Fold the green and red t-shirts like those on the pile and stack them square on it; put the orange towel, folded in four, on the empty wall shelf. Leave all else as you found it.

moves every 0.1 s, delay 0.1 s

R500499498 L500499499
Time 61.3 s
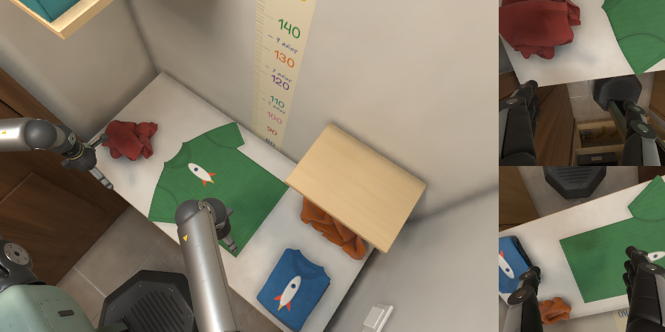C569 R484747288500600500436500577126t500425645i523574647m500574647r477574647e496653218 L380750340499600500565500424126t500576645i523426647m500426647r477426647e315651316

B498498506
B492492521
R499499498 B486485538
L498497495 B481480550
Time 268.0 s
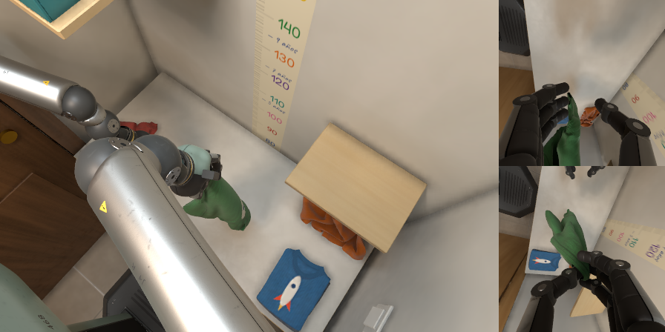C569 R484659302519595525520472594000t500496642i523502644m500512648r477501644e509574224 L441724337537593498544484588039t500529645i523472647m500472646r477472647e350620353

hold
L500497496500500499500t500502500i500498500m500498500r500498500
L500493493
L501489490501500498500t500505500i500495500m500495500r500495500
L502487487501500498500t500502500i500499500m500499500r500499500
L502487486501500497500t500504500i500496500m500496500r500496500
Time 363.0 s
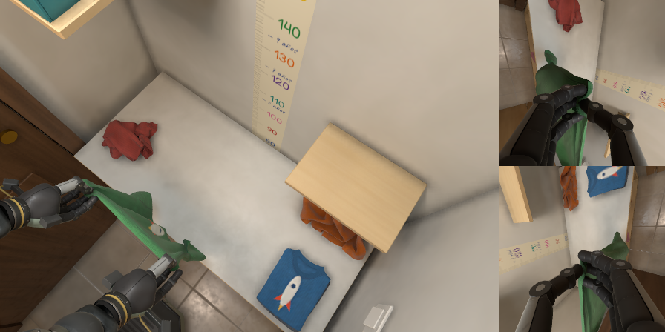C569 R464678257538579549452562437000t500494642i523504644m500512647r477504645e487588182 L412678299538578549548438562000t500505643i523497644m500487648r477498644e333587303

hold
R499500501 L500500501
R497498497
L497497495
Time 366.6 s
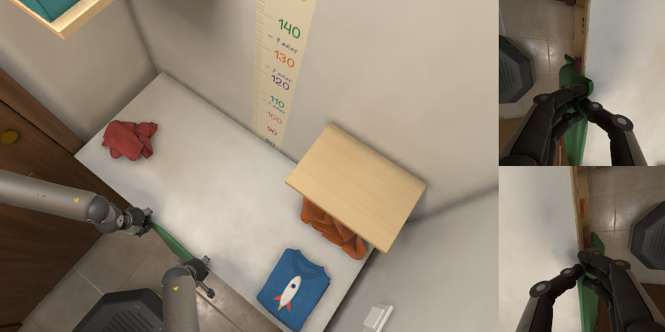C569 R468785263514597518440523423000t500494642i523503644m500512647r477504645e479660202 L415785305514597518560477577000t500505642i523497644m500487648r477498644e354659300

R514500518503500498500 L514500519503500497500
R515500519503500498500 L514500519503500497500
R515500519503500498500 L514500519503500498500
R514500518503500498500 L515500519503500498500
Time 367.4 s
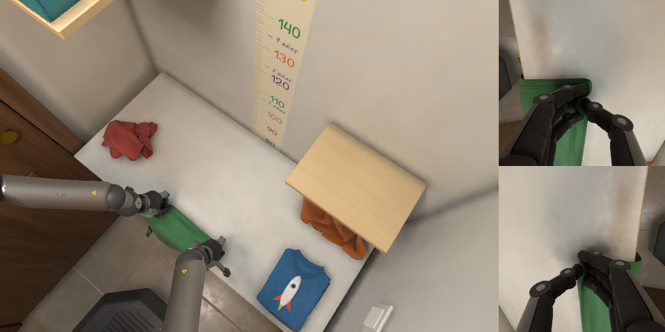C569 R481787280520595525442532425000t500494642i523503644m500512647r477505645e471664209 L428787322520595525559468574000t500505643i523497644m500487648r477498644e362664294

R513500517503500498500 L513500517502500498500
R510500513502500498500 L509500513502500499500
R506498507 L505498508
R502498501
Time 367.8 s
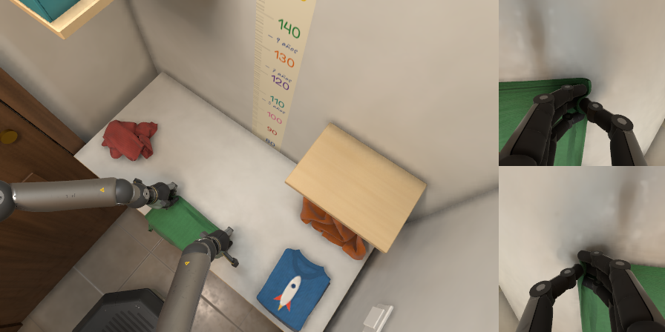C569 R488787288522593529443536427000t500494642i523503644m500512647r477505644e464667212 L435787330522593528558464573000t500505643i523497644m500487648r477499644e366668289

hold
hold
L499499499
hold
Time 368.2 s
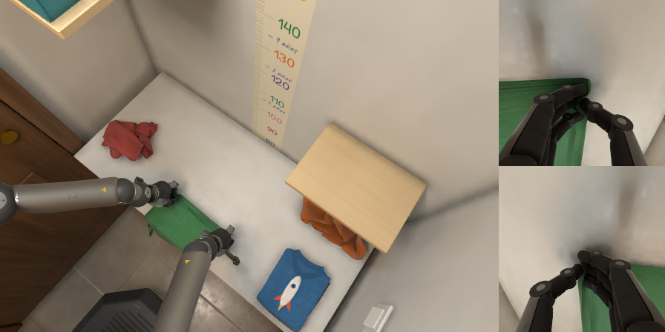C569 R488787289523593529443537427000t500494642i523503644m500512647r477505644e463668213 L435787330523593529558463573000t500505642i523497644m500487648r477499644e367668288

hold
R499498498
hold
hold
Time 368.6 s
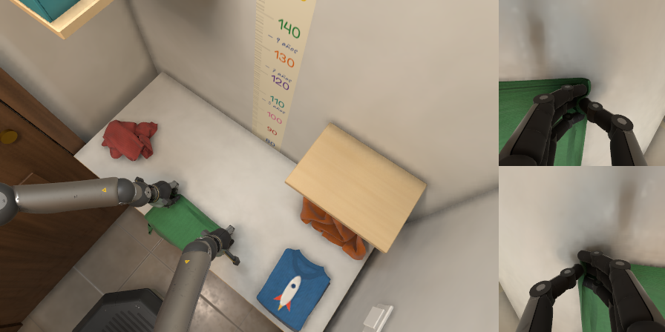C569 R488787289523593529443537427000t500494642i523503644m500512647r477505644e463668213 L435787330523593529558463573000t500505642i523497644m500487648r477499644e367668288

hold
hold
B503500500
B511500500
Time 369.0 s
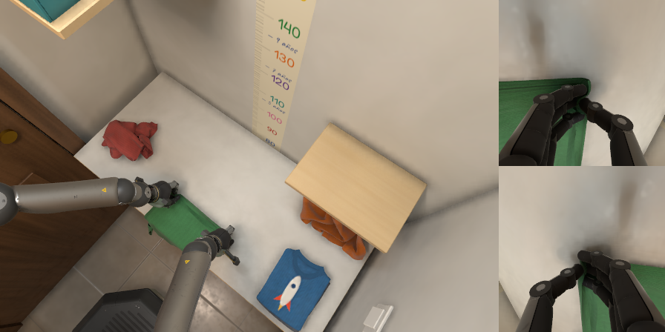C569 R488787289523593529443537427000t500494642i523503644m500512647r477505644e464668213 L435787330523593529558463573000t500505642i523497644m500487648r477499644e367668288

B520500500
B528500500
B535501500
R501500500 B541501500
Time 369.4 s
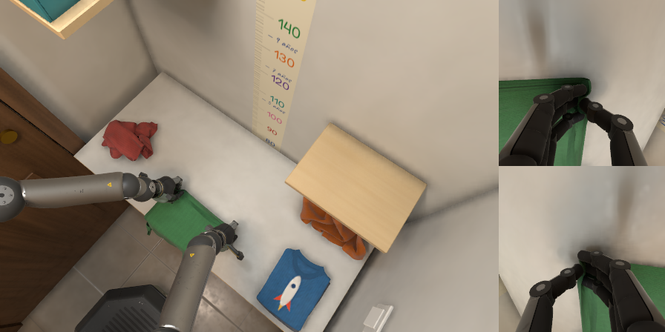C569 R493786294523593529443537427000t500494642i523503644m500512647r477505644e468668219 L440787336523593529558463573000t500505642i523497644m500487648r477499644e372668293

B544501500
B546500501
B546501501
B545501500
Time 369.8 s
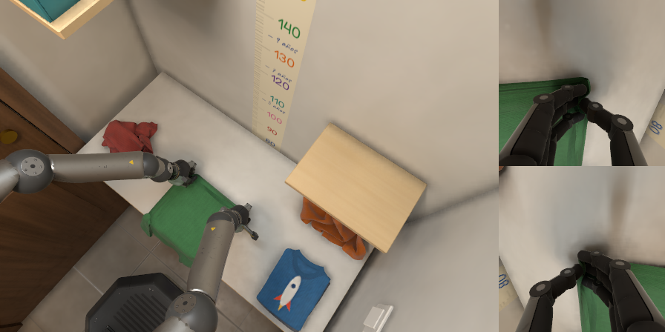C569 R505787310523593529443537427000t500494642i523503644m500512647r477505644e480668234 L452787352523593529558464573000t500505642i523497644m500487648r477499644e384668309

B542501500
B538500500
B532500500
B525500500
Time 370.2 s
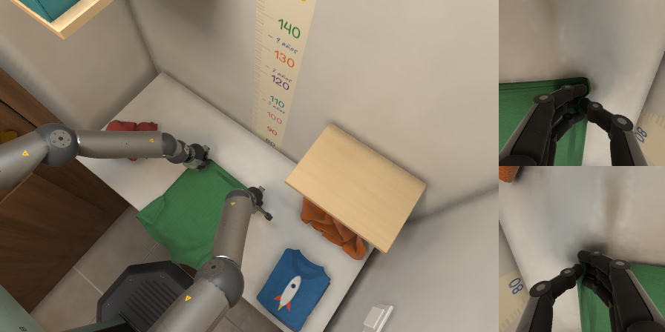C569 R516787325523593529443536426000t500494642i523503644m500512647r477505644e491667249 L463787367522593529558464573000t500505642i523498644m500487648r477499644e394668324

B518500500
B509500500
hold
hold
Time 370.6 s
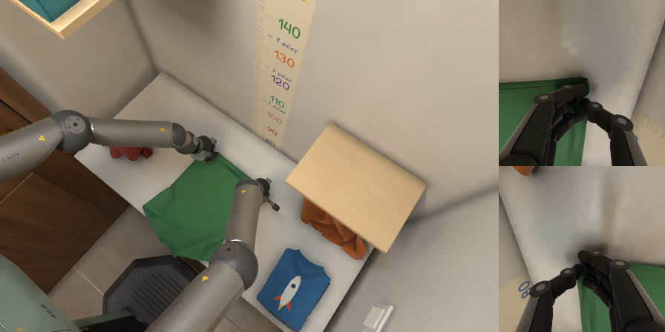C569 R521787332522593529443536426000t500494642i523503644m500512647r477504644e497667255 L468787374522593529558464573000t500505642i523498644m500487648r477499644e399668331

hold
hold
hold
hold
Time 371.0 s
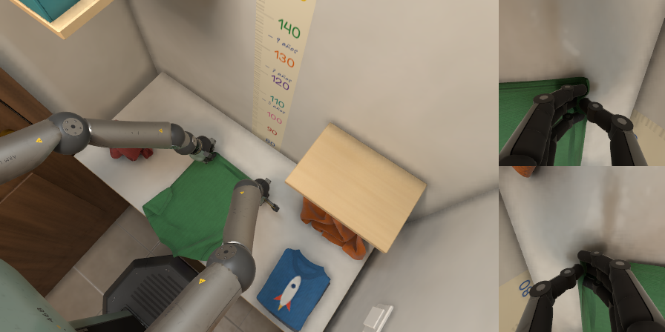C569 R521787331523593529443537427000t500494642i523503644m500512647r477504644e496668255 L467787373523593529558463573000t500505642i523498644m500487648r477499644e399668330

hold
hold
hold
hold
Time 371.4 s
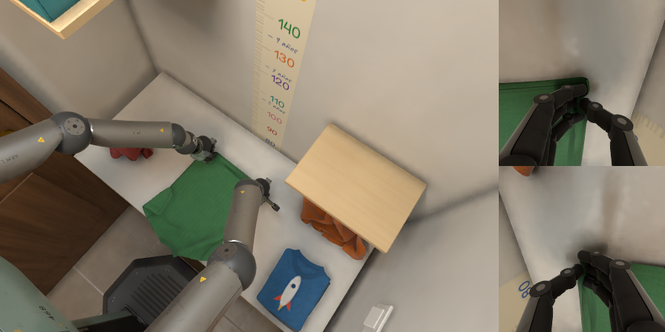C569 R521787332523593529443537426000t500494642i523503644m500512647r477504644e496668256 L468787373523593529558463573000t500505642i523498644m500487648r477499644e400668331

L499498499
Re501503501 Le501502501
R499498499e505503500 Le499503505
Re506503500 Le498503506
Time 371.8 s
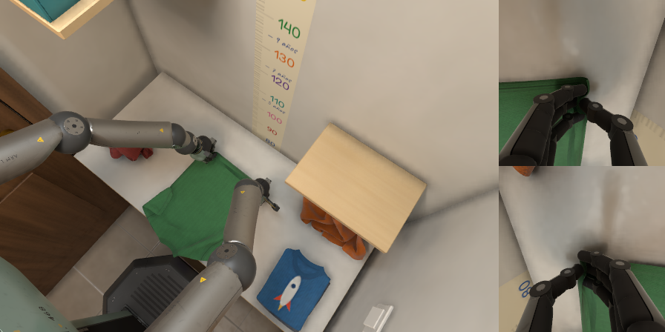C569 R521787332523593529443537426000t500494642i523503644m500512647r477504644e497668255 L468787373523593529558463573000t500505642i523498644m500487648r477499644e399668331

Re506502500 Le498503506
R499498498e507504499 Le497504506
Re508504499 Le497505507
Re508505499 L499497499e497505508
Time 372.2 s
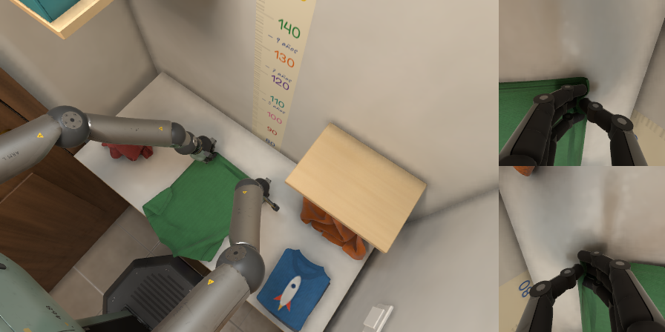C569 R521787332523593529443537427000t500494642i523503644m500512647r477504644e501668254 L468787373523593529558463573000t500505642i523498644m500487648r477499644e397669335

R500498499e508506499 Le496505508
Re508506499 Le497506508
Re508507499 Le497507507
Re508507498 Le497508507
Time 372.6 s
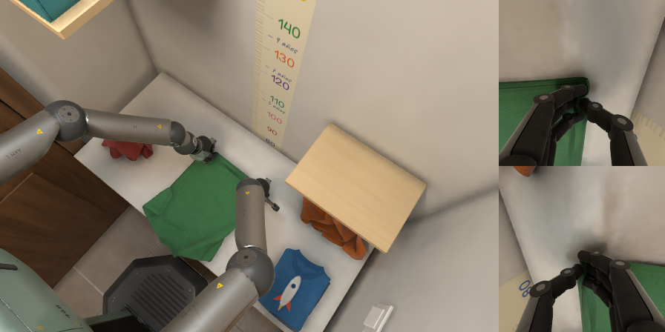C569 R521787332523593529443537427000t500494642i523503644m500512647r477504644e506670253 L468787373523593529558463573000t500505642i523498644m500487648r477499644e394670340

Re507508498 Le497508507
Re506508498 Le497508506
Re505508499 Le497508505
Re505508499 Le497509505
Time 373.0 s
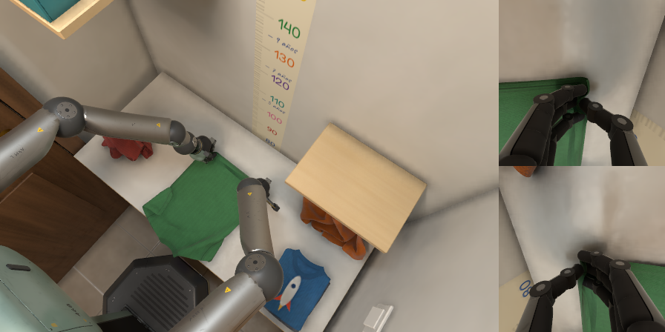C569 R520787331523593529443537427000t500494642i523503644m500512647r477504644e511672251 L468787373523593529558463573000t500505642i523498644m500487648r477499644e392673344

Re505509499 Le498509504
Re504509499 Le498509504
Re504509499 Le498509504
Re504509499 Le498510503
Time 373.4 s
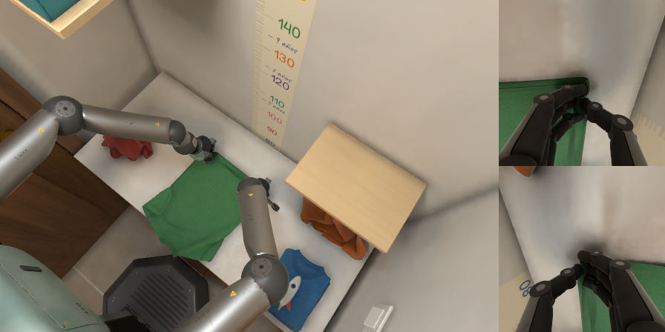C569 R521787332523593529443537427000t500494642i523503644m500512647r477504644e514675250 L468787373523593529558463573000t500505642i523498644m500487648r477499644e389676346

Re503509499 Le498510503
Re502509499 L499499500e499508502
Re502508499 Le500507501
R500500499e501507500 Le500507501
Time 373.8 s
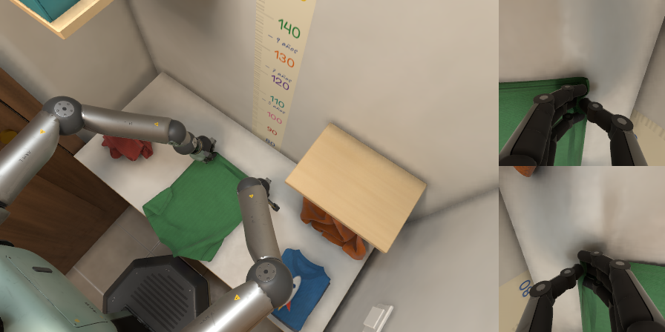C569 R520786332523593529443537427000t500494642i523503644m500512647r477504644e516679249 L467787373523593529558463573000t500505642i523498644m500487648r477499644e387680348

Re500506501 Le500507501
L499500499
Re500505501 Le501504499
hold
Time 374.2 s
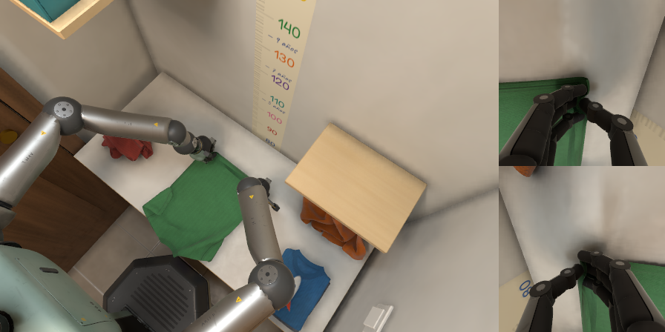C569 R521787331522593529443536427000t500494642i523503644m500512647r477504644e517680248 L468787373523593529557463573000t500505642i523498644m500487648r477499644e387681349

Re499504501 Le502504499
hold
hold
R500498499501503501500 L499498500499497499500
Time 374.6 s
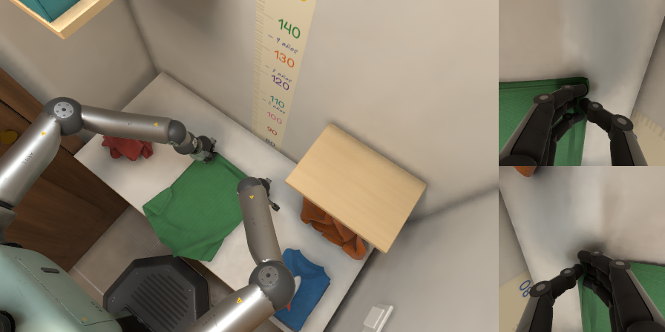C569 R521787331522593529443536427000t500494642i523503644m500512647r477504644e517681248 L468787373523593529557463573000t500505642i523498644m500487648r477499644e386682349

R500497500502506502500 L500497500498494498500
R500495500503510504500 L500495500497490496500
R499494500504512505500 L501494499496488495500
R499493501504513505500 L501493499496487495500
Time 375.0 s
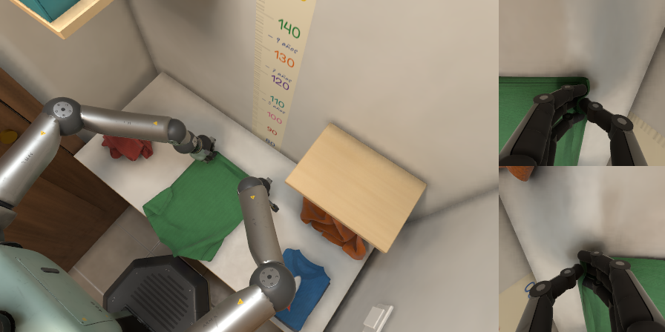C569 R521786332522593529435536433000t500494642i523503644m500512647r477504644e518682247 L468786373523593528550464579000t500505642i523498644m500487648r477499644e385683350

R498494501504514505500 L502493499496486495500
R498494502504514506500 L501494499496486495500
R498494501504514506500 L501494499496486495500
R499494501504514505500 L502494499496487495500
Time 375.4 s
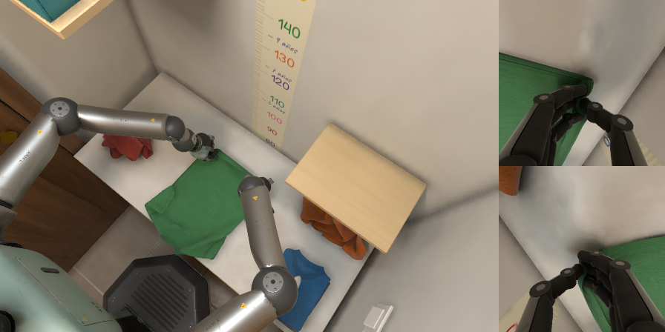C569 R520783333520593531420534450000t500494642i523503644m500512647r477504644e519683245 L469783373525593527529466589000t500505642i523498644m500487648r477499644e383684350

R498495502504513505500 L502495498496487495500
R497496502504513506500 L502495498495487494500
R497496502504514506500 L502496497495486494500
R496496501504513506500 L502496497495486495500
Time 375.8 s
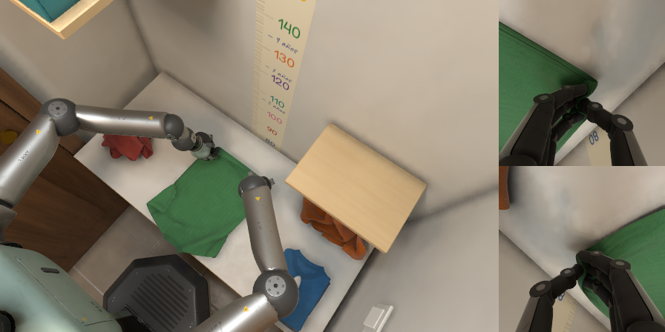C569 R519781334519593532409529470000t500494642i523503644m500512647r477504644e520685244 L470781373527593526508471595000t500505642i523498644m500487648r477499644e382685351

R496496501504513506500 L502496497495487495500
R496496502503513506500 L503496497495487495500t500493497
R495496503503513507500 L504496496494487495500
R494496504504513507500 L504497496494487495500
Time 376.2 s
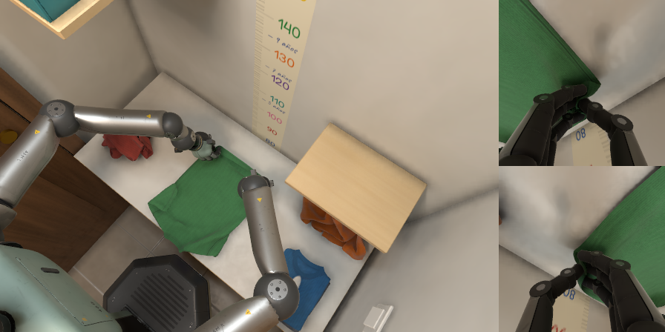C569 R518780335517593533403522491000t500494642i523503644m500512647r477504644e520687243 L471780372529593525485479597000t500505642i523498644m500487648r477499644e380688351

R494497503504513507500 L504497496494487495500
R494497503503513507500e498503503 L504496495495487495500t500493497
R494497503503513506500 L504497495495487495500e503503499
R493497504504513506500 L504498495494487495500
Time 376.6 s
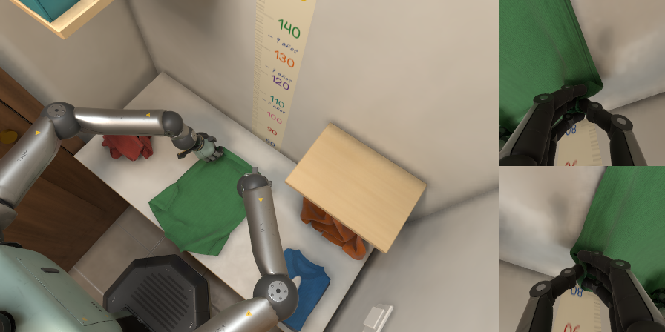C569 R516779337514592535401511512000t500494642i523503644m500512647r477504644e520689242 L473779370531592523465489593000t500505643i523498644m500487648r477499644e380690350

R493498503504513507500 L505497495494487495500
R495499503503513507500 L504499495494487495500
R495500503503513507500 L505499495494487495500
R494500504504513507500 L504500496494487495500
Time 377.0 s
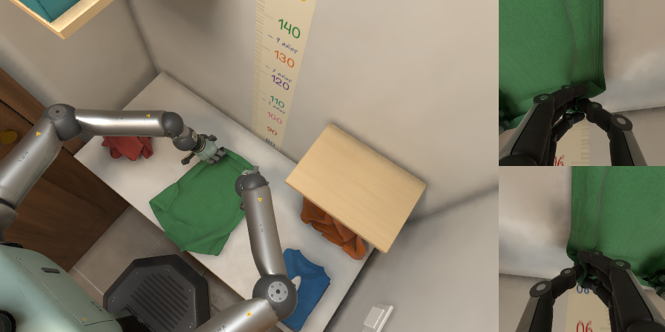C569 R513778339512592537405500532000t500494642i523503644m500512647r477504644e519691242 L476778368533592521446500584000t500504643i523498644m500487648r477499644e380692350

R495500504504513508500 L504500496493488495500
R495500504503512508500 L504500497493488495500
R495501504503513508500 L505501496493487495500
R494501504504513507500 L505501496494487495500
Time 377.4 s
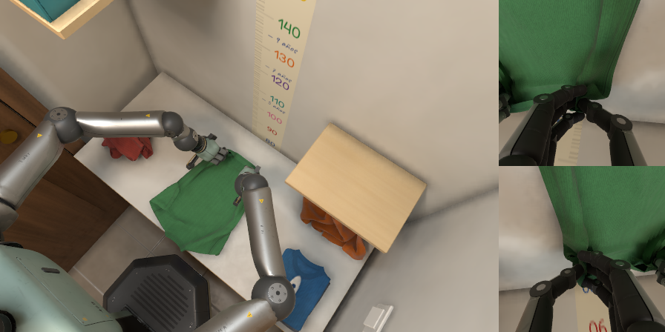C569 R511779341509591540414487549000t500494642i523503644m500512647r477504644e519694242 L478779367536591518431513572000t500504643i523498644m500487648r477499644e379695350

R494502504504513507500r500499500 L505501496494487495500
R495501504503512508500 L505502496494488495500
R495502504503512508500 L505502497493488495500
R496502505504512508500 L505502497493488494500
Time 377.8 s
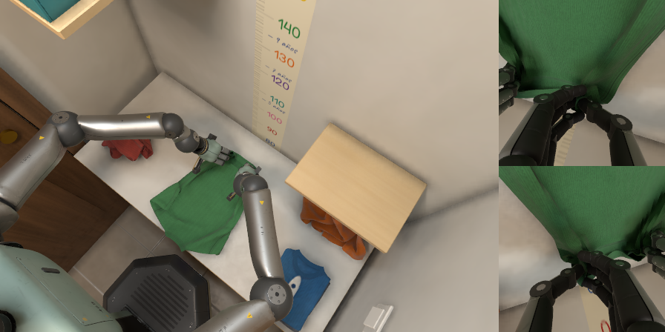C569 R509780343507590543427475564000t500494642i523503644m500512647r477503644e518698241 L480780365540590517420524555000t500504643i523498644m500487648r477499644e379699349

R496503505504512508500m500490497 L505503498493488494500
R497505505504512509500 L506505498492488494500
R497506506505511509500 L507506499492489493500
R498506506505511509500t500507497r500499500 L506505500493489493500
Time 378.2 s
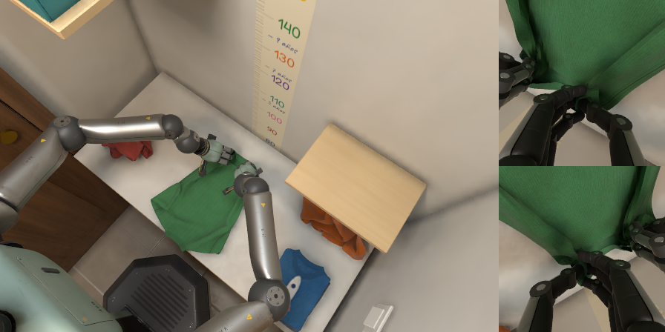C569 R507782346504588547445463574000t500494642i523503644m500512647r477503644e517703240 L483782365544588515414537536000t500504643i523498644m500487648r477499644e378703347

R500504506505511508500e497508500 L505504502493489494500
R502503506505508505500 L505503503496492494500
R504502506505504500500i500499500 L505502505501496494500
R506501507506502497500 L506501507504498495500
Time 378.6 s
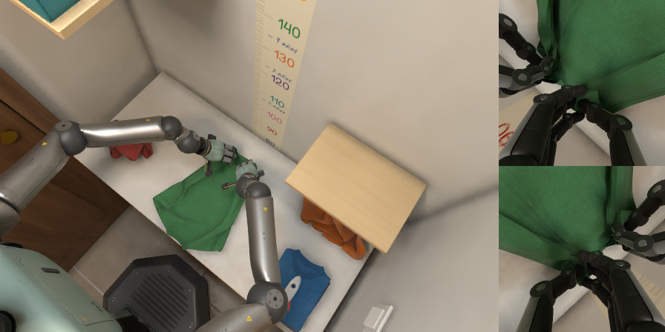C569 R507784349502585553461452579000t500495642i523503644m500512648r477503644e516707238 L486784366550585514414548519000t500504642i523498644m500487648r477499644e376708346

R507500509506502496500 L507500509505498495500e503501499
R509501510505501496500r500499500 L509500511506499495500
R509501513506501496500t500507497 L510500513506499495500
R511500515506501496500m500489496 L511501514505499496500
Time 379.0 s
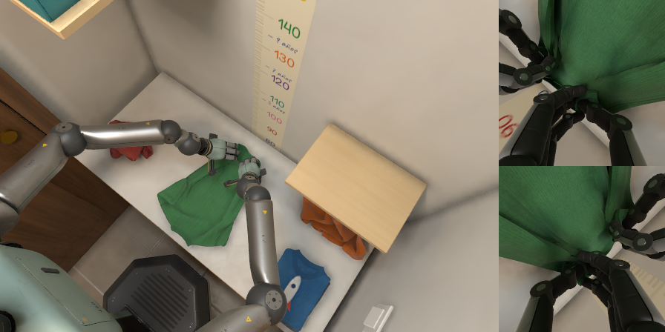C569 R511785354507580559460448576000t500495642i523503644m500512648r477503644e516708238 L490785370556580521417553520000t500504642i523498644m500487648r477499644e376709346

R512500515506501496500 L512501515505499496500
R510499513505501497500 L510500512504499496500
R507499509503501498500 L507499509503499497500
Ri500499500
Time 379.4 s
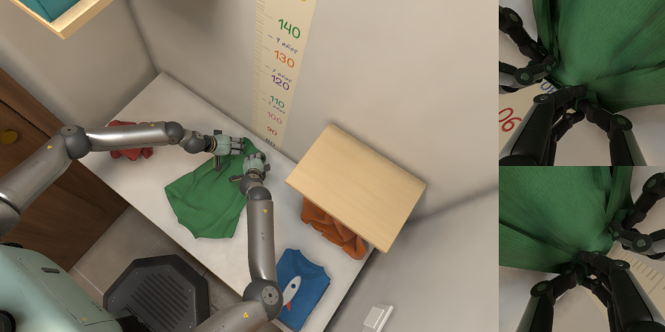C569 R516785361512575565459444572000t500495642i523503644m500512648r477502645e514710240 L495786377560575527420556523000t500504642i523498644m500487648r477499644e379710344

R500499500501500499500 L500499501
L499499499501500500500
Rr500499499
hold
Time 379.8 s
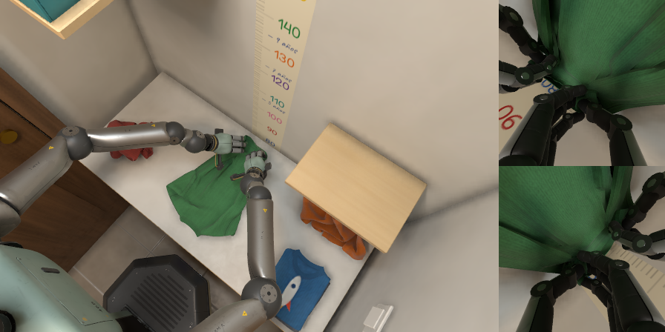C569 R517785362513574566458444571000t500495642i523502645m500512648r477502645e513710240 L496785378561574529421556524000t500504642i523498644m500487648r477499644e379711344

hold
hold
R500499500
hold
R499499500
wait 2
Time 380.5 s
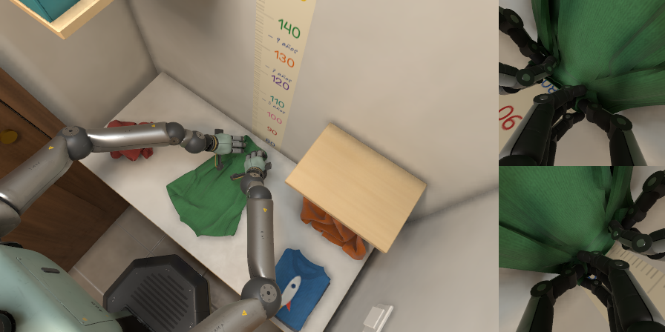C569 R517785362513574566458443571000t500495642i523502645m500512648r477501644e513710241 L496785378561574529421556524000t500504642i523498644m500487648r477499644e379711344

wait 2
R499498497498498498500 L497498500502502502500
R499497494497495495500 L493497500504505504500
R499495492496491492500 L489495500507509506500
R499494490494488489500 L486494499509512508500
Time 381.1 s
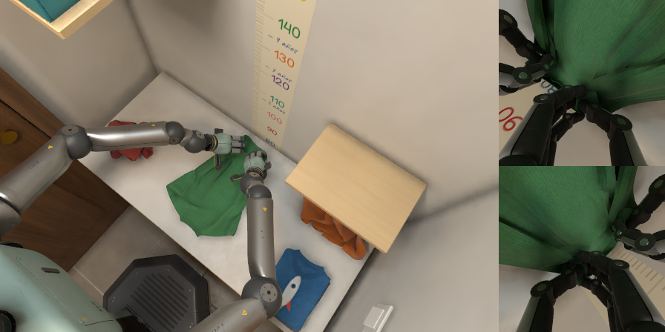C569 R517785361514575565453447571000t500495642i523502645m500512648r477501644e513709241 L495785378560575529420553528000t500504642i523498644m500487648r477499644e379709344

R499494489494488488500 L486493499509512509500
R499493489494488489500 L485494500509512509500
R499494489493488489500e504484504 L486494499510513509500
R499493490493488489500 L486494499510512509500
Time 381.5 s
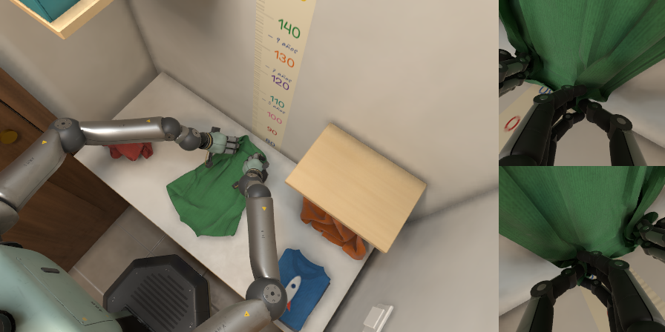C569 R517783357515578561433462564000t500495642i523502645m500512648r477501644e516704240 L489783378555578529421538549000t500504642i523498644m500487648r477499644e376704347

R498493490494488489500 L486494499509512509500e500485505
R498493489494487488500 L487492499509512509500
R498493489494488488500 L488493498510512509500
R499492490493488489500 L488493498510512509500
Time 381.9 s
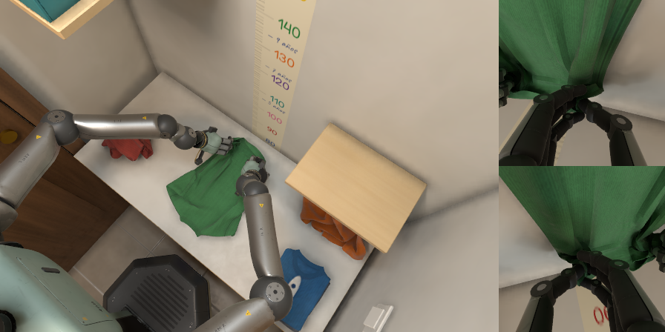C569 R516780352518581556417481553000t500495642i523502645m500512648r477501644e518698241 L483780378550581530429519567000t500504642i523498644m500487648r477499644e374698350

R498492491493488489500 L487493498509512509500
R497493491494488489500t500507497 L489492498509512508500
R497493491494487489500 L489493498509513509500
R498493491494487490500 L489492498509513509500
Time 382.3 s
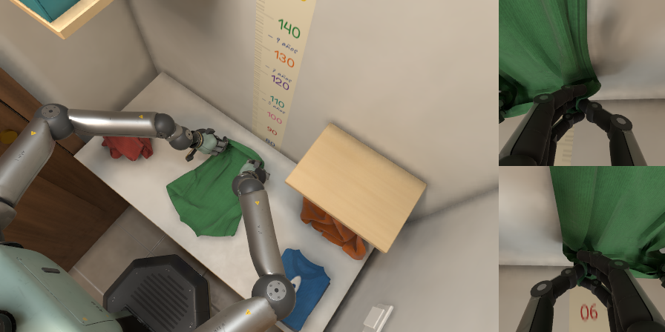C569 R516778349522583552407501537000t500495643i523502645m500512648r477501644e519692242 L477778378545583533442499581000t500504642i523498644m500487648r477499644e373693352

R498492491494487490500 L489492497508513509500
R498492491493487490500i500499499 L490492498508514508500
R498492493494487490500 L491493498508514508500
R497493493494486490500e499486505 L491493498508514508500
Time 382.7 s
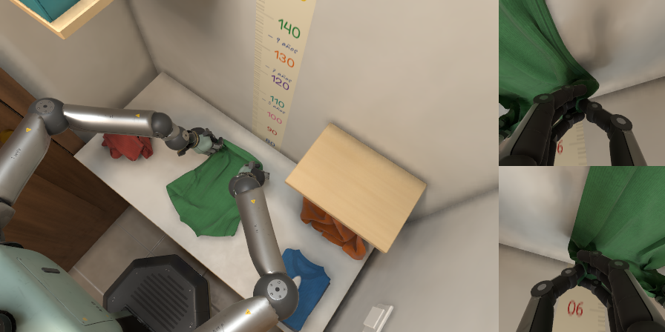C569 R515775345525584549403518517000t500495643i523502644m500512648r477501644e520687243 L473775377541584535461482590000t500504642i523498644m500487648r477499644e372688353

R498493492493486491500 L491492498508513508500
R498491493493486491500 L491492498508513508500e503485501
R497491492494487491500 L491491497508514508500e503486500
R497491491494486490500 L491491496508514509500
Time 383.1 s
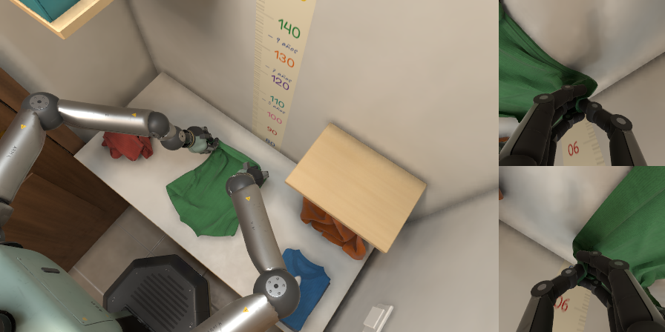C569 R515772342526585546406533494000t500495643i523501644m500512648r477501644e520681244 L469772377538585537483467593000t500504642i523498644m500487648r477499644e371682354

R497490491494486490500 L490490496507514509500
R496489491494486490500t500507497 L490488496508514508500
R495487490494487491500 L489488494508513508500
R494485489494487491500 L489486493508513509500
